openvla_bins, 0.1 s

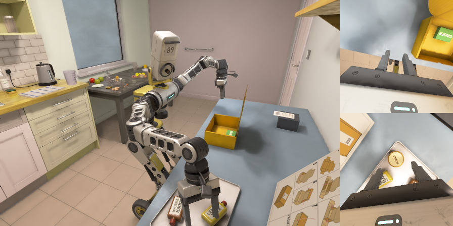R 94 307 527, 13 98 13, -94 16 -31, 79. L 356 -114 1219, 15 92 36, -42 39 -82, 35. Base. Camera 1434, -2 -91 -42

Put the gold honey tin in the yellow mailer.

129 138 129 128 128 128 182 128 128 128 128 128 128 80 128 128 128
